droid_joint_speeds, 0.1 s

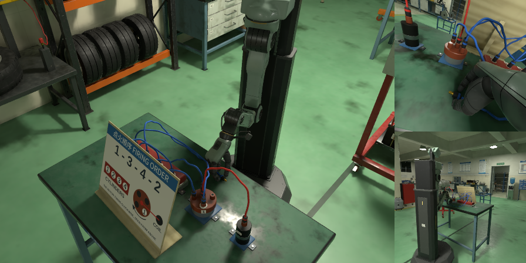R joints -2 -5 133 -6 -87 32, 521 22 819, 13 23 -96, 89 -46 1, 14, tips 21 33 148, 21 79 150, 8 53 89, -13 48 80. Torso joints 553. Base. Camera 1470 389 1920, -68 -35 -64, -45 90 -1

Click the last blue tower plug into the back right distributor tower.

[0.00, 0.00, 0.01, 0.00, 0.00, 0.00, 0.87, 0.000, 0.000, 0.000, 0.000, 0.000, 0.000, 0.000, 0.000, 0.000, -0.011, 0.000, -0.001, -0.001, 0.000, 0.000, 0.00]
